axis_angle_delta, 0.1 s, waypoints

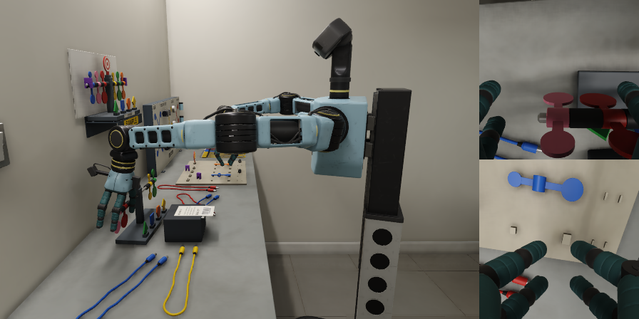R 540 -211 99, 0 0 -100, -87 -50 0, 20, tips 19 -18 132, 19 18 131, -19 18 131, -19 -18 132. L 591 458 105, 20 6 -98, 26 -96 0, 101, tips 19 59 132, 19 -59 131, -19 -60 132, -19 59 132. Base. Camera -12 1138 470, 33 -91 -24, -94 -34 0

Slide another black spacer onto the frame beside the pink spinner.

right position: 0.0 0.1 0.0; gripper: 2.0; thumb: 0.0 0.0 0.0; index: 0.0 0.0 0.0; middle: 0.0 0.0 0.0; ring: 0.0 0.0 0.0
left position: 0.0 0.0 2.2; rotation: -0.78 0.52 0.35 0.7; gripper: 9.0; thumb: 0.0 -0.5 0.0; index: 0.0 0.7 0.0; middle: 0.0 0.7 0.0; ring: 0.0 -0.6 0.0
base: 0.0 0.0 -0.1
